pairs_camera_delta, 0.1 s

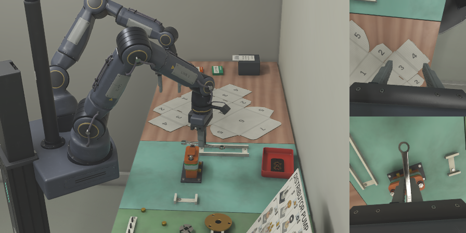R 96 90 1849, 3 89 45, -34 43 -83, 11. L -19 -112 2161, 3 89 45, -99 -2 10, 65. Base. Camera 1911, -3 -89 -45

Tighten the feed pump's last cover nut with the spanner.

R: position x=-7 y=+29 z=-46 rotation rx=+0.6 ry=+23.2 rz=+11.9 grip=-11 | L: position x=+0 y=+0 z=+0 rotation rx=+0.0 ry=+0.0 rz=+0.0 | base forward=+0 left=+0 turn_left=+0.0
